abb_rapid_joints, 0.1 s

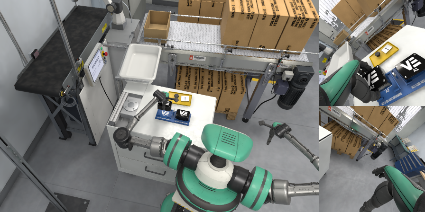R joints -8 123 32 131 88 -59 64, 453 -205 200, 0 0 -100, 100 0 0, 96, tips 15 -12 123, 21 106 124, 4 106 125, -13 107 122, -28 104 102. L joints 127 109 -109 122 69 -68 30, 422 472 110, 0 0 -100, -97 -25 0, 55, tips 15 -11 125, 21 -81 125, 4 -81 125, -13 -81 122, -28 -81 109. Torso joints 221. Base. Camera -559 -17 1433, 56 30 -77, 49 -87 1
T_ROB_R: MoveAbsJ [-7.9,122.5,32.4,130.8,88.0,-58.6,64.3], vmax, fine, tool0;
T_ROB_R: g_MoveTo 96.0;
T_ROB_R: Set_thumb [14.9,-12.0,123.1];
T_ROB_R: Set_index [21.1,105.6,124.2];
T_ROB_R: Set_middle [3.9,106.3,125.3];
T_ROB_R: Set_ring [-12.5,106.7,121.6];
T_ROB_R: Set_little [-28.2,104.4,102.2];
T_ROB_L: MoveAbsJ [126.7,109.3,-109.3,121.5,68.5,-68.2,29.9], vmax, fine, tool0;
T_ROB_L: g_MoveTo 55.3;
T_ROB_L: Set_thumb [14.6,-10.6,124.5];
T_ROB_L: Set_index [20.7,-80.7,125.1];
T_ROB_L: Set_middle [3.8,-81.1,125.1];
T_ROB_L: Set_ring [-12.7,-81.1,121.6];
T_ROB_L: Set_little [-27.9,-81.0,109.3];
Set_torso [220.9];
Set_base [0.0,0.0,0.0];

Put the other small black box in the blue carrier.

T_ROB_L: MoveAbsJ [125.9,109.5,-110.2,121.4,68.0,-66.4,29.7], vmax, fine, tool0;
T_ROB_L: g_MoveTo 40.6;
T_ROB_L: Set_thumb [14.6,-26.5,123.2];
T_ROB_L: Set_index [20.6,-73.1,124.4];
T_ROB_L: Set_middle [3.9,-77.4,125.0];
T_ROB_L: Set_ring [-12.3,-79.0,121.6];
T_ROB_L: Set_little [-28.0,-80.7,109.4];
Set_base [0.0,-0.1,0.0];
